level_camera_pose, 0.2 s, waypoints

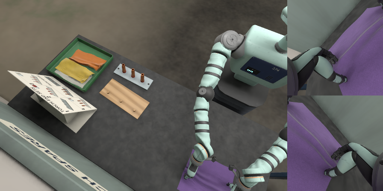R 269 1015 10, -1 100 -2, -48 -2 -88, 38, tips 13 6 105, 18 53 106, 3 59 105. L 457 1015 -89, -2 100 -2, 48 3 88, 48, tips 13 0 104, 17 -61 106, 3 -62 105. Base. Camera 1028, 2 91 42, 100 -2 0
R567754253499600498452498412038t500500500i500500500m500500500 L614754228498600498548503588048t500500500i500500500m500500500 B500500500

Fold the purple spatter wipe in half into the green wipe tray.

R567755253499600499452499412035t501500500i500499500m500493500 L614755228499600499548502588044i500502500m500507500
